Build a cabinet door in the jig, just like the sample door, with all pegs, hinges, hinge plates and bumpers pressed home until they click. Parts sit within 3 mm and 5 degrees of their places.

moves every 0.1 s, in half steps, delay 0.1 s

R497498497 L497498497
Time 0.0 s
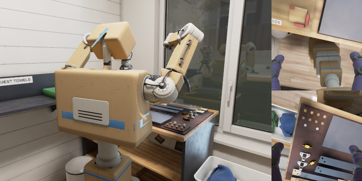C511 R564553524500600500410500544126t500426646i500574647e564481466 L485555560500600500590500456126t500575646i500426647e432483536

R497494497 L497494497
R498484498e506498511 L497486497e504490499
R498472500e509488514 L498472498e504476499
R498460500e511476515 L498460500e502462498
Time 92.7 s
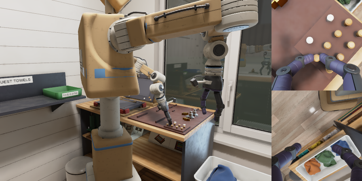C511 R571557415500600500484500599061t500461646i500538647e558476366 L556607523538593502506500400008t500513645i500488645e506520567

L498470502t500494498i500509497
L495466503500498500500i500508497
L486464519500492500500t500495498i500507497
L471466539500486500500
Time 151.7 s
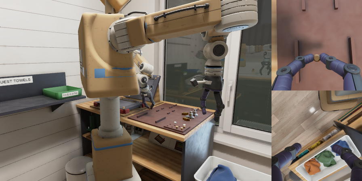C511 R571558415500600500484500599061t500461646i500538647e558476366 L522594568523593530580499440008t500513645i500488645e495500590

L401494589502454500500t500488495i500518492
L400494587502452500500t500493497i500510496
L402496583502454502500t500494498i500509497
L401496581500454502500t500495498i500508497
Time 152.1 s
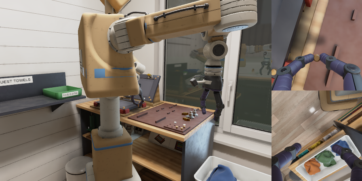C511 R571557415500600500484500599061t500461646i500538647e558476366 L504593584514593535594499465009t500513645i500488646e483498599

L397496580500454500500
L393496579500454500500
L393496577502454500500
L394494575502454500500
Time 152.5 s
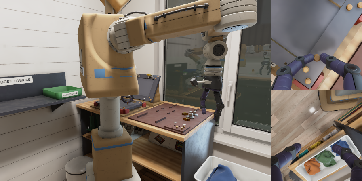C511 R571557415500600500484500599061t500461646i500538647e558476366 L480593603500593537600500502009t500514645i500487646e452494607

L393496571502454500500
L389496570500454502500
L390496566500456500500
L388496564500456500500
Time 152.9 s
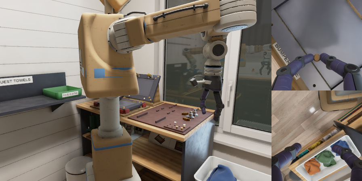C511 R571557415500600500484500599061t500461646i500538647e558476366 L458593617487593535594500533009t500514645i500487646e429490605

L384498563502456500500
L387498560502456500500
L388498554502458500500t500493498i500509497e448492475
L395500549500460500500e459498481
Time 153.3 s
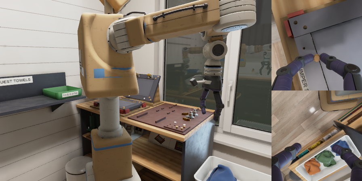C511 R571557415500600500484500599061t500461646i500538647e558476366 L437593629478593531581500558009t500514645i500487646e418487601

L410504538500466500500t500494498i500508497
L435506525502476500500t500494497i500510496
L461504512502486500500t500496498i500508497
Li500507497
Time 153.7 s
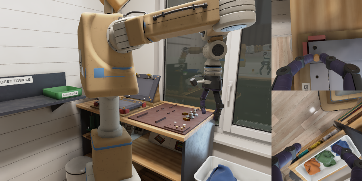C511 R571557415500600500484500599061t500461646i500538647e558476366 L420595636472593525566500575010t500513645i500487646e412487598

L494496499
hold
Lt500494498i500508497
L494500501i500509497
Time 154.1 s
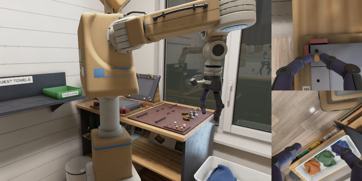C511 R571557415500600500484500599061t500461646i500538647e558476366 L419595637471593525566500575010t500514645i500487646e412487597

L486504509
L483506511
L489506506
L496504499
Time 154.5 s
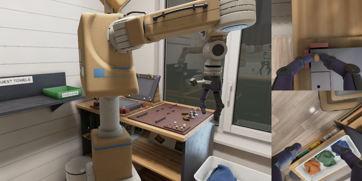C511 R571557415500600500484500599061t500461646i500538647e558476366 L417596639471593525566500575009t500514645i500487646e413487598

L499504496i500508497
L499506496t500495498
L498506498i500507497
L498504498t500497499i500504499e514498509
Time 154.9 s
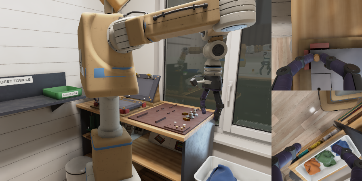C511 R571557415500600500484500599061t500461646i500538647e558476366 L417598638471592525566500575010t500514645i500487646e414488598

Lt500499500i500501500
Lt500502500i500498500
Lt500503500i500498500
hold
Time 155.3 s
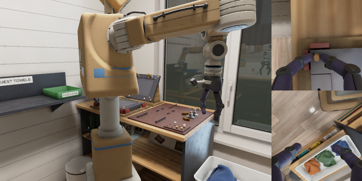C511 R571557415500600500484500599061t500461646i500538647e558476366 L417598638471592525566500575014t500516646i500485646e415487599

Lt500501500
L500492498i500499500
L498484498t500501500i500498500
L498480498
L498480498
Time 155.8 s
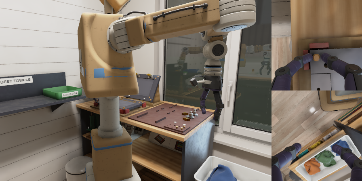C511 R571557415500600500484500599061t500461646i500538647e558476366 L417597638471592525566500575016t500517646i500484646e415487599

L498484498
hold
hold
L498496498
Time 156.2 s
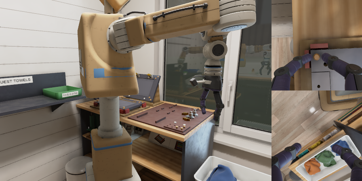C511 R571557415500600500484500599061t500461646i500538647e558476366 L417595639471593525566500575018t500518646i500483646e413486598

hold
Lt500496500i500505500
hold
Lt500496500
Lt500496500i500505500
Lt500496500i500505500
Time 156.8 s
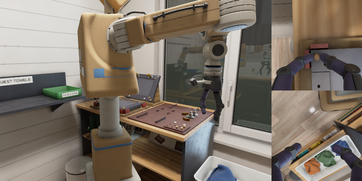C511 R571557415500600500484500599061t500461646i500538647e558476366 L417595638471592525566500575009t500513646i500487646e413486598

Lt500496500i500505500
Lt500496500i500505500
Lt500496500i500505500
L498500498t500496500i500500499
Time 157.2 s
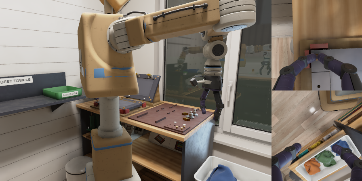C511 R571557415500600500484500599061t500461646i500538647e558476366 L417595638471592525566500575000t500509646i500492647e413486598

L500508498t500498499i500506498
L500516498i500505498
L501518496t500497498i500510496
L501520496t500495497i500510495
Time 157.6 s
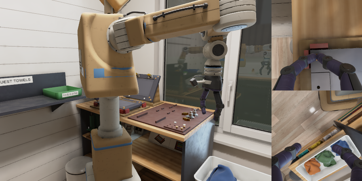C511 R571557415500600500484500599061t500461646i500538647e558476366 L417596638471592525566500575000t500508646i500493647e414486599

L501522496t500494497i500511495
L501522496t500493497i500512494
Lt500492497i500514493
Lt500492497i500516493
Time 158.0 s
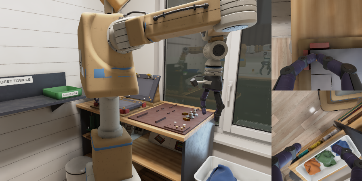C511 R571557415500600500484500599061t500461646i500538647e558476366 L417599638471592526566500575000t500507644i500492646e417487600

L501512496t500491497i500517492
Lt500490496i500518491
L501516496i500520491
L501522496t500489495i500521489e524504513
L503524497e528504514
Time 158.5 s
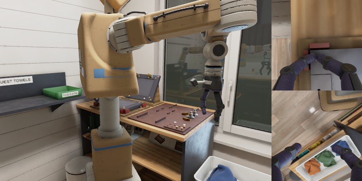C511 R571558414500600500484500599061t500461646i500538647e558476366 L417599638471592527566499575000t500507644i500492647e417487600

L503524497t500487495i500523488
L503514497t500490496i500520490
L503494497t500499499i500508495
L512478490497506497500t500509501i500494499
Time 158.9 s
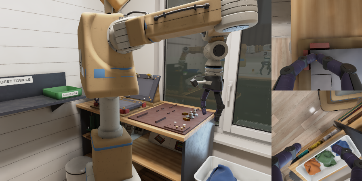C511 R571558415500600500484500599061t500461646i500538647e558476367 L417599638471592526566499575000t500507644i500492647e418487601

L528464484498512498500t500512501i500488500
L553464471500522500500t500511502
L583472454500536500500
L604486443500546500500
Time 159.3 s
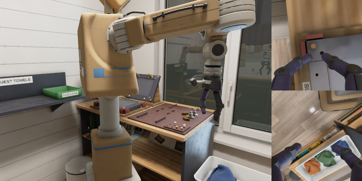C511 R571557415500600500484500599061t500461646i500538647e558476366 L425593634475593528574499567019t500519646i500483646e414484598

L612494436500552500500
L613496430500552500500
L610496427500552500500
L610498425498552500500
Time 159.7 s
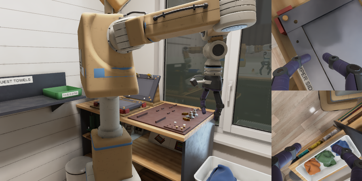C511 R571557415500600500484500599061t500461646i500538647e558476366 L451592620488592536595500533022t500519646i500481646e422487602

L609500421498554500500
L609500419500554500500
L605500418500554500500
L603502418500554500500e616536511
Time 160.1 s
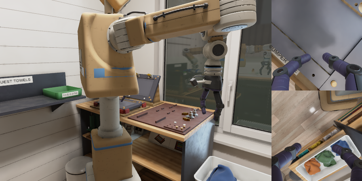C511 R571557415500600500484500599061t500461646i500538647e558476366 L474592604502593537600500494022t500519646i500481646e440494607

L600502417500552500500
L600500415500554500500
L599502411500554500500
L597502410500554500500e624518467
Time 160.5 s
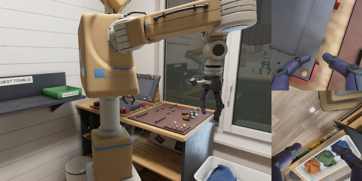C511 R571557415500600500484500599061t500461646i500538647e558476366 L495593587516593534591500458022t500519646i500481646e464501605

L595502408500554500500e619510460
L593502407500554500500e604508455
L590504405498554500500e584510452
L588504404498552500500
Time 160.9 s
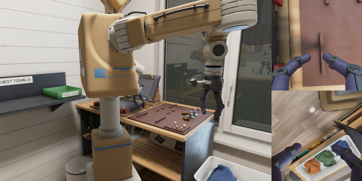C511 R571557415500600500484500599061t500461646i500538647e558476366 L513594570526593527572501430022t500519646i500481646e482503598

L589504400498554498500
L585504400498554498500
L583502401498554500500
L581502399498554500500
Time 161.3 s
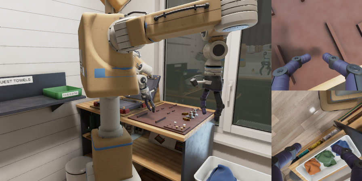C511 R571557415500600500484500599061t500461646i500538647e558476366 L534596547534593513536500407022t500520646i500481646e499506585

L579504398498554498500
L577506396498552498500
L573506397498552500500
L571506397498550500500
